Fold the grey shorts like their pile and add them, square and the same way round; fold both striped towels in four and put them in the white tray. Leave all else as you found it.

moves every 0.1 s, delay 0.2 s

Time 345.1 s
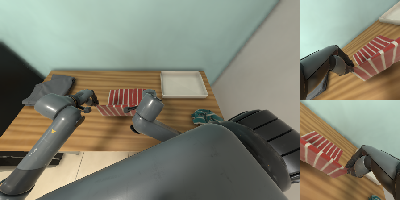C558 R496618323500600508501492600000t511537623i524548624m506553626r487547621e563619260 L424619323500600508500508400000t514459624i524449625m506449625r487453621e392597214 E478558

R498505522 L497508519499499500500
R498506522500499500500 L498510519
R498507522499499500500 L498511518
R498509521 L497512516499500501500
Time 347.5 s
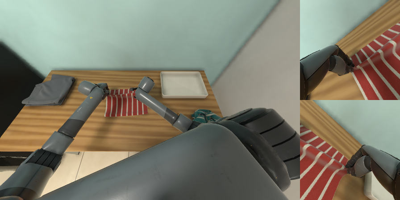C558 R491653370500600500496500600000t511537623i524548624m506553626r487547621e554618281 L419653364500600500505500400000t514459624i524449625m506449625r487453621e405601250 E478558

R499513515 L498513511
R499512514 L499511510500499501500
R500511512 L499509508
R500508510 L499508506
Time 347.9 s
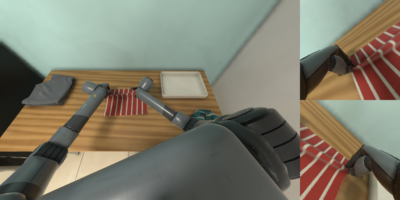C558 R490660377500600500495500600000t511537623i524548624m506553626r487547621e552616285 L418660370500600500505500400000t514459624i524449625m506449625r487453621e410600257 E478558

R499506507 L498506505
R500504505 L499505504
R500502503 L500503502
R500501502500499500500
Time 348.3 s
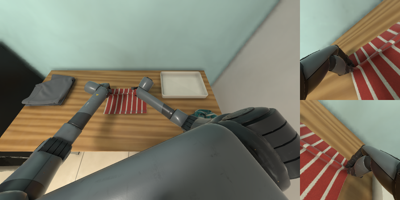C558 R490663380500600500495500600000t511537623i524548624m506553626r487547621e551616287 L418662372500600500506500400000t514459624i524449625m506449625r487453621e412600259 E478558

hold
hold
hold
hold
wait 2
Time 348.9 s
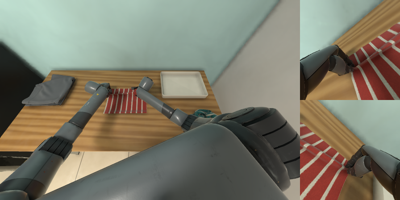C558 R489663381500600500494500600000t511537623i524548624m506553626r487547621e551616288 L418662373499600500506500400000t514459624i524449625m506449625r487453621e412600260 E478558

hold
R501496499503501500500 L500498499503500500500
R500492498507501501500 L500493497506500500500
R500489496510501501500 L499489496510501500500
R500489495512501500500 L500487496513501501500
R500491496513501501500e511502489 L500490496513501501500
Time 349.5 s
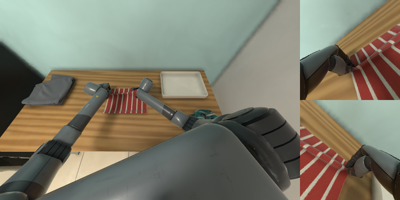C558 R490660380500600509495491599000t511537623i524548624m506553626r487547621e553617284 L418660372500600509505509401000t514459624i524449625m506449625r487453621e411602255 E478558

R500495497513500501500 L501493496513501500500
R500498498513500501500 L501495497513500500500
R499499498513500501500 L501497497513500501500
R500500498511500500500 L501499498511500501500
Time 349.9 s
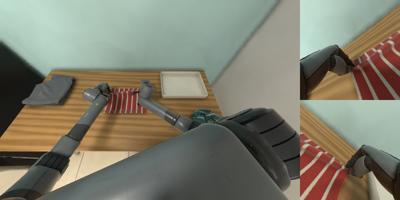C558 R489657379499597526496474596000t511537623i524548624m506553626r487547621e556617281 L418656371499596526504526404000t514459624i524449625m506449624r487453621e411606248 E478558

R500500499508500500500 L500500498508500500500
R500501499504500501500 L500501499505500500500
hold
R500500500501500500500 L500501500500500500500
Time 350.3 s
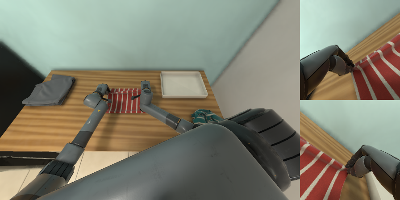C558 R489657379499592540496460592000t511537623i524548624m506553626r487547621e558618278 L418655371498592540504540408000t514459624i524449625m506449624r487453621e415611242 E478558

hold
hold
hold
R500502501499500500500 L500502500499500500500
R500504501498500500500 L500505500
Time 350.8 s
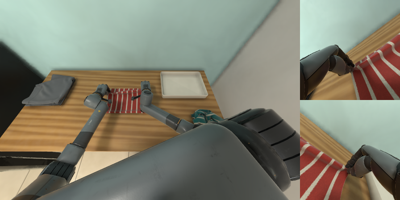C558 R489657379498591541496459591000t511537623i524548624m506553626r487547621e558618277 L418656371498591541504541409000t514459624i524449625m506449624r487453621e416611241 E478558

R500506500498500500500 L500507500498500500500
R500507500497500500500 L499508500497500500500
R499508500497500500500 L499509500497500500500
R499507500497500500500 L500509500497500500500
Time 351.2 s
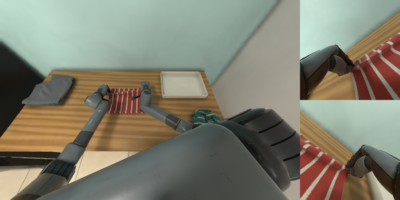C558 R489659379498592538496462592000t511537623i524548624m506553626r487547621e558618277 L418658371498592538504538408000t514459624i524449625m506449624r487453621e416611242 E478558

R500506500 L500507500
R500504500499500500500 L500504500499500500500
L500502500
hold
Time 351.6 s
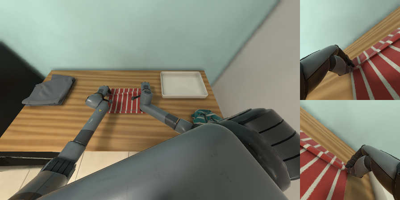C558 R489662379498594535496465594000t511537623i524548624m506553626r487547621e556618278 L418662371498594535504535406000t514459624i524449625m506449624r487453621e416610244 E478558

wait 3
R500500501t511537482i498481490m500487493r500502500 L500500501t508463480i498523489m500509495r500497501
R500500502t508517493i500500499m500500497r499512501 L500499502t505485493i500505497m500496499r499488501
R500499503t506492500i502519502m500513500r498522501 L500499503t503511499i501485500m500484500r498478501
R500499503t506482500i502523501m500517499r498526501 L500499503t502521500i502479501m500479501r498477500
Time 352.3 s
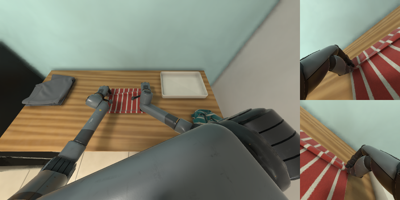C558 R489662379498594535496465594000t511537623i524548624m506553626r487548621e556618278 L418662371498594534504534406000t514459624i524449625m506449624r487451621e416610244 E478558

R500499503t505478501i502522500m500516499r498516499 L500498503t503525500i502479500m500480500
R500498503t501485501m500512499r499508499 L500498503t501517500i501486499m500489500r499492499
R500498504t500495500 L500498503t500506500i501495499m500496500
R500498504i500501500m500503500 L500499503
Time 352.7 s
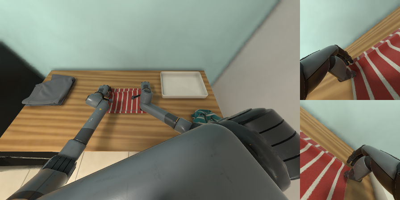C558 R489662381498594535497465594036t517520624i526573625m506572624r485574621e556618279 L418661373498594534504535406038t517481623i526427625m506426624r485427621e416609246 E478558

R500499503 L500499503t500499500m500501500
R500499503 L500499503
R500499503 L500499503t500499500
R500499502 L500499503
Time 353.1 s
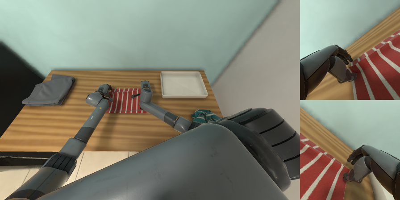C558 R489662382498594535497465594039t517519623i526574625m506575624r485574621e555618280 L418661374498594534504534406039t517481623i526426625m506426625r485426621e416609247 E478558

R500499501
hold
hold
L500499499t500498500i500503500m500503500r500503500
L500499498t500495500i500505500m500505500r500505500
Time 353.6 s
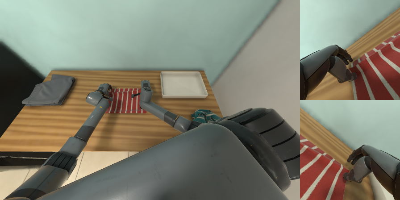C558 R489661383498594535497465594039t517519623i526574625m506575624r485574621e555618281 L418661375498594534504535406039t517481624i526426625m506426624r485426621e416609248 E478558

L500499498i500505500
L501499498t500496500i500505500m500505500r500505500
L501499497t500496500i500505500m500505500r500505500
R500500500 L501500497t500496500i499505500m500505500r500505500
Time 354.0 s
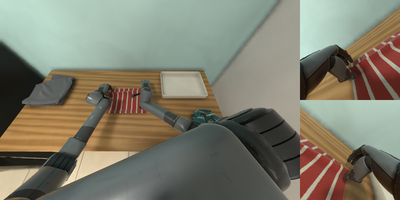C558 R489661383498594535497465594039t517519623i526574625m506575624r485574621e555618281 L418660374498594534504534406031t517477624i526430625m506430624r485430621e416609247 E478558

L501500497t500496500i499505500m500505500r500505500
L501499498t500496500i499505500m500505500r500505500
L501499498t500496500i499506500m500505500r500505500
L501499497t500496500i499506500m500505500r500505500
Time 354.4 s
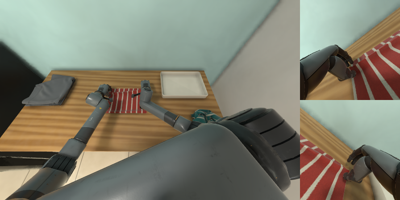C558 R489661383498594535497465594039t517519623i526574625m506575624r485574621e555618281 L419660373498594534504535406021t517473624i525435625m506436625r486436621e416609246 E478558

L501499497t500495500i499506500m500505500r500505500
L501499498t500495500i499506500m500505500r500505500
L500500498t500495500i499506500m500505500r500505500
L500500498t500495500i499507500m500505500r500505500
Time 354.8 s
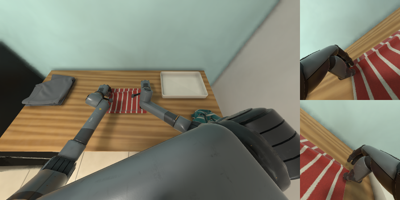C558 R489661383498594535497465594039t517519623i526574625m506575624r485574621e555618281 L419660372498594535504535406008t517468624i524443625m506442625r486442621e416610245 E478558

Lt500495500i499507499m500505500r500505500
Lt500495500m500505500r500505500
Lt500494500m500505500r500505500
Lt500492499
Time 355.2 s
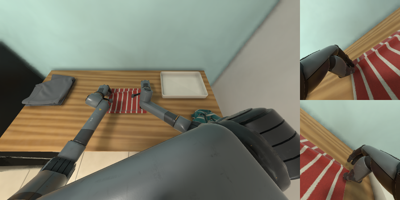C558 R489661383498594535497465594039t517519623i526574625m506575624r485574621e555618281 L419660371498594535504535406000t517464624i524448625m506448625r487447621e416610244 E478558

Lt502482494i499511496m500505497
Lt504467485i498520491m500510494
L500499500t507457475i498527486m500514492
L500498498
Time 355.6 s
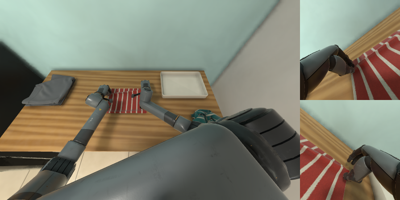C558 R489661383498594535497465594039t517519623i526574625m506575624r485574621e555618281 L419660371498594534504535406000t516462625i524449625m506451625r487452621e416610244 E478558

L500497496501500500500t508464478
L500497495503500500500
L500498494e498502491
L500501492
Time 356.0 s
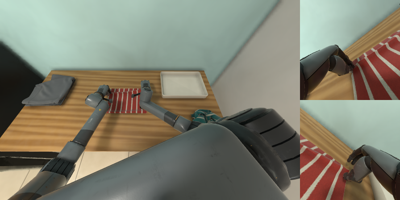C558 R489661383498594535497465594039t517519623i526574625m506575624r485574621e555618281 L419659370498593536504536407000t514455622i523453624m506452625r487452621e416611242 E478558

L500503492
L501505492
L501506492
L500505492
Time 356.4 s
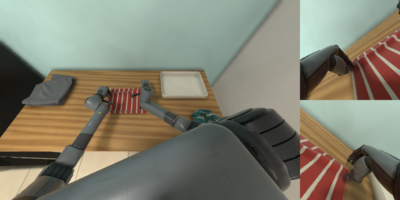C558 R489661383498594535497465594039t517519623i526574625m506575624r485574621e555618281 L419659368498593537504537407000t514455622i523453624m506452625r487452621e415611239 E478558

L500504493499500500500
L500505493498500500500
L500505494498500500500
L500504495
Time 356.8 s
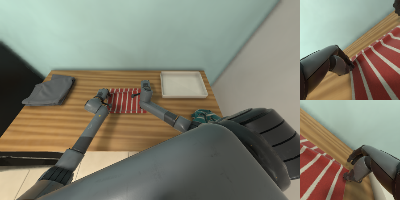C558 R489661383498594535497465594039t517519623i526574625m506575624r485574621e555618281 L419662364498593536504536407000t514454622i523453624m506452625r487452621e415612236 E478558

L500502497499500500500
Lt502504501i500496501m500497500r500496500
Lt501505501i500495501m500496500
Li500496501
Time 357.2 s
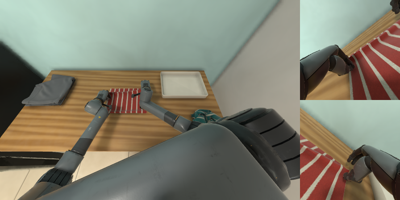C558 R489661383498594535497465594039t517519623i526574625m506575624r485574621e555618281 L419663362498594534504534406000t514455622i524453624m506452625r487452621e415612235 E478558

Lt501495498i500503499m500499500
Lt500499499i500501499m500499500
L500498500t500500499i500500499m500498500r500498500
L500496501498501500500t500510501i501489502m500489501r499491501
